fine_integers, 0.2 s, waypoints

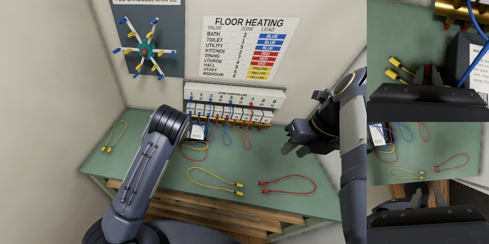R 346 -259 363, 15 0 -99, -1 -100 0, 32. L 642 133 19, 59 7 -80, 12 -99 0, 19. Base. Camera 54 14 708, 72 13 -69, 18 -98 0
34552,-25922,36300,-31313,142,-2370,3239,64187,13340,1933,-29433,-1754,-9713,1868,0,0,0

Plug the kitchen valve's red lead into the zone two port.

34507,-25908,36305,-31296,156,-2507,3239,64140,13349,1915,-29427,-1551,-9895,38,-57,-37,-4
